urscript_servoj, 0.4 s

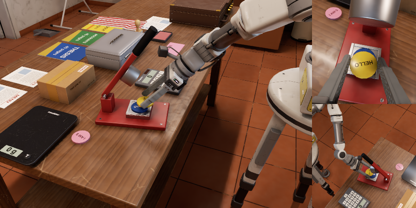R joints -71 70 -56 127 151 52 70, 515 190 70, 66 25 -71, 35 -94 0, 51. Torso joints 294. Camera 219 829 564, 30 -75 -59, -93 -38 0
servoj([-1.2312, 1.2191, -0.9813, 2.2191, 2.6429, 0.9121, 1.2185])
rq_move(92)
set_torso([0.294])

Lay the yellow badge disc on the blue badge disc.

servoj([-1.2016, 1.2685, -0.9635, 2.1393, 2.6555, 0.8867, 1.2456])
rq_move(123)
